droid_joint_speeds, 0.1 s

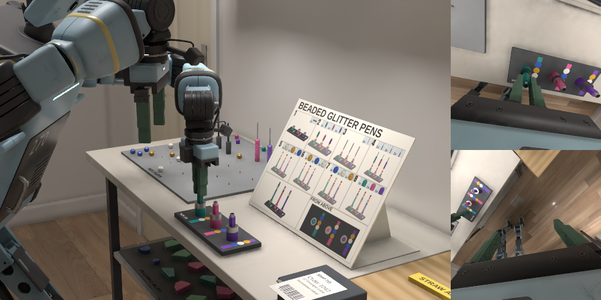R joints 143 57 -85 110 -67 109 -122, 424 -288 1134, 0 0 -100, 0 -100 0, 110. L joints 113 26 -94 106 85 -85 116, 455 70 881, 1 -1 -100, 57 -82 1, 14. Torso joints 405. Base. Camera 688 -1443 1454, -11 95 -30, 99 11 0

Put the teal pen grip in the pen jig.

[0.00, 0.00, 0.00, 0.00, 0.00, 0.00, 0.00, 0.00, -0.05, 0.00, -0.03, -0.02, -0.06, 0.04, -0.01, 0.91, 0.000, 0.000, 0.000, 0.00]
